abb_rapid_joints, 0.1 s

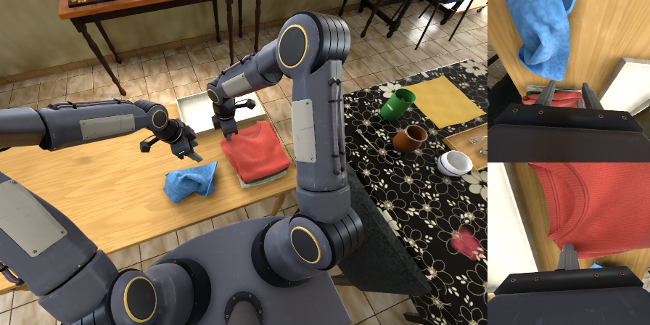R joints -9 49 0 92 -27 47 -61, 497 -122 62, -4 0 -100, -100 -1 4, 0. L joints 5 48 31 103 -37 40 -42, 449 2 102, 0 -34 -94, 100 1 0, 53. Torso joints 510. Base. Camera 35 -21 725, 45 -16 -88, -33 -94 0
T_ROB_R: MoveAbsJ [-9.4,49.1,0.4,92.3,-27.1,47.5,-60.6], vmax, fine, tool0;
T_ROB_R: g_MoveTo 0.0;
T_ROB_L: MoveAbsJ [4.7,47.8,31.1,102.7,-36.9,39.7,-42.0], vmax, fine, tool0;
T_ROB_L: g_MoveTo 52.7;
Set_torso [510.1];
Set_base [0.0,0.0,0.0];

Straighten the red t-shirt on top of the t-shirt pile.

T_ROB_R: MoveAbsJ [-9.7,48.6,0.4,92.5,-27.1,47.8,-60.5], vmax, fine, tool0;
T_ROB_R: g_MoveTo 12.0;
Set_base [-0.1,-0.1,0.0];
